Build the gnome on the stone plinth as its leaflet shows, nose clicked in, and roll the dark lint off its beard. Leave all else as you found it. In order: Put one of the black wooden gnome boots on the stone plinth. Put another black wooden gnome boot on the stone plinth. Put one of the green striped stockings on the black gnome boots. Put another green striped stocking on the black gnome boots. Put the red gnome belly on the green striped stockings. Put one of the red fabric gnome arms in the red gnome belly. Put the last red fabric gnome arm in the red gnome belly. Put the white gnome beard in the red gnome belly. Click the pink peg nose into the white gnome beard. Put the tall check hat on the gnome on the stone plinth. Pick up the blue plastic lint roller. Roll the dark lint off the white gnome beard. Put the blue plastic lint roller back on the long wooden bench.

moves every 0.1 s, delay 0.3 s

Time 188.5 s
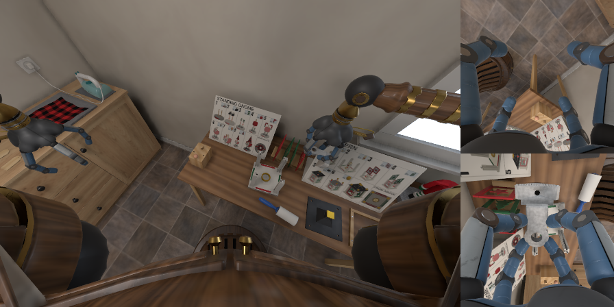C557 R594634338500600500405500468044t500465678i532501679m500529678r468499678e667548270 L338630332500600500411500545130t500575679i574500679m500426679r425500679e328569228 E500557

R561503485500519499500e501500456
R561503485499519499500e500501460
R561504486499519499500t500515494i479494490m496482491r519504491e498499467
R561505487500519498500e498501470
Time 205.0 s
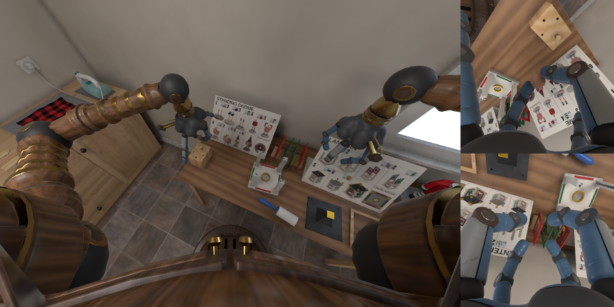C557 R600621326499600500443500582054t500464679i537500679m500537679r463500679e666529248 L465634358507598517409499542022t500521678i628500671m500480679r371500671e362586320 E500557

L499500499t500496498i499500500m500506497r502500501
Lt500497498m500504498r499500499
hold
Lt500496498i501500499 B499497498
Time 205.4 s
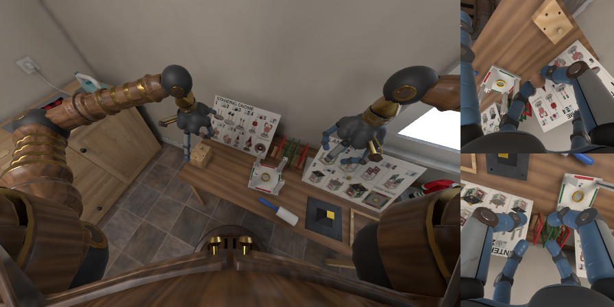C557 R600621326499600500443500582054t500464679i537500679m500537679r463500679e666529248 L468629357507598516409500542022t500521679i624500674m500480679r374500673e364581323 E500557

Li502500499r499500499 B496491495
B493484492
B490477489
Li501500499r499500499 B488471485
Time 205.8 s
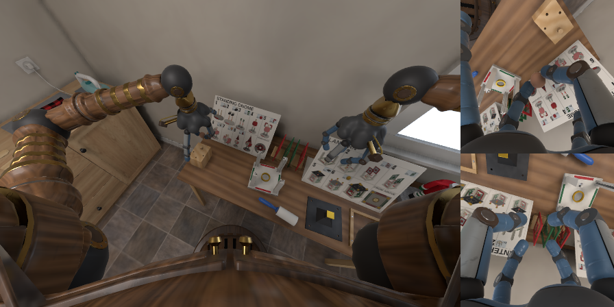C557 R601621326500600500443500582054t500464679i537500679m500537679r463500679e666529247 L469630357507598516409500542023t500522678i625500673m500479679r373500672e365582323 E500557

L503499498 B485465482
B483460479
B481455476
B479451474
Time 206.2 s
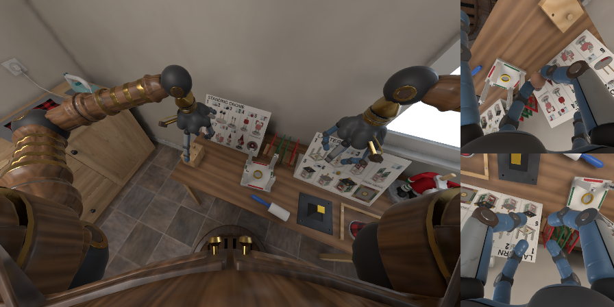C557 R601621326500600500443500582054t500464679i537500679m500537679r463500679e667528247 L469629357508598516409500542023t500522679i627500672m500479679r373500671e365582322 E500557

B477447472
B475444470
B474442468
B473440468
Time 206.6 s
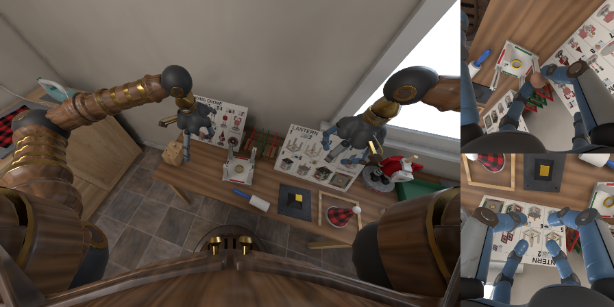C557 R601621326500600500443500582054t500464679i537500679m500537679r463500679e667528247 L469630357507598516409500542023t500522679i628500671m500479679r372500671e365582322 E500557

B472438467
B472437467
B472438467
B473439467
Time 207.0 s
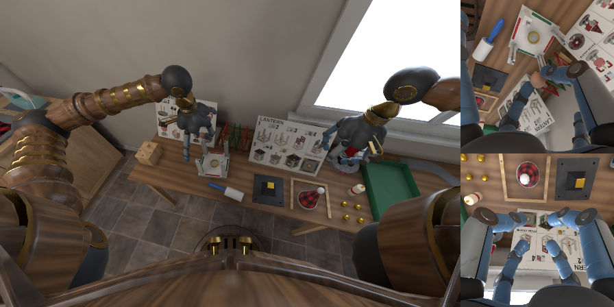C557 R601621326499600500443500582054t500464679i537500679m500537679r463500679e666528247 L468629357507598516409500542023t500522678i628500671m500479679r372500671e364582322 E500557

B474440468
B475443469
B476446471
B477449473
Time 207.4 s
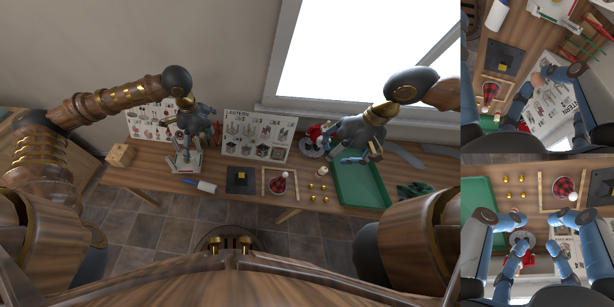C557 R600621326499600500443500582054t500464679i537500679m500537679r463500679e669529244 L468629357507598516409500542023t500522678i628500671m500479679r372500671e368582323 E500557

B479453475
B482458477
B485463480
B487469484
